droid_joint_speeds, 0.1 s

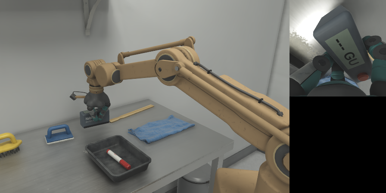R joints 40 73 106 0 87 70, 630 -501 80, 3 -4 -100, -34 -94 2, 30, tips 0 -10 119, 47 27 123, -9 5 120. Torso joints 190. Camera 296 486 568, 12 -93 -36, -99 -13 1

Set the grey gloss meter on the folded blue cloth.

[0.02, -0.13, -0.08, 0.00, 0.00, -0.02, 0.89, 0.000, 0.000, 0.000, 0.000, 0.000, 0.000, 0.000, 0.000, 0.000, 0.000]
